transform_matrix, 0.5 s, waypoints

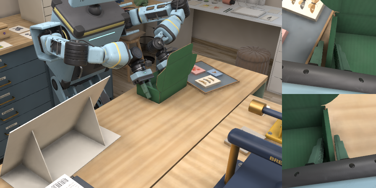R 557 -31 28, 67 -8 -74, 11 -97 20, 25. L 540 194 27, 64 19 -74, 5 -98 -21, 25. Base. Camera 1446 -962 808, -61 60 -52, 70 72 0
right matrix: 0.735 0.109 0.669 0.557 0.216 -0.973 -0.078 -0.031 0.643 0.202 -0.739 0.028; gripper: 0.025
left matrix: 0.766 0.046 0.642 0.540 -0.100 -0.977 0.189 0.194 0.635 -0.208 -0.743 0.027; gripper: 0.025
base: 0.000 0.000 0.000

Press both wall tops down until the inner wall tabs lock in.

right matrix: 0.734 0.080 0.675 0.560 0.156 -0.986 -0.052 -0.037 0.661 0.144 -0.736 0.006; gripper: 0.022
left matrix: 0.751 0.080 0.656 0.542 -0.041 -0.985 0.167 0.196 0.659 -0.153 -0.736 0.007; gripper: 0.022
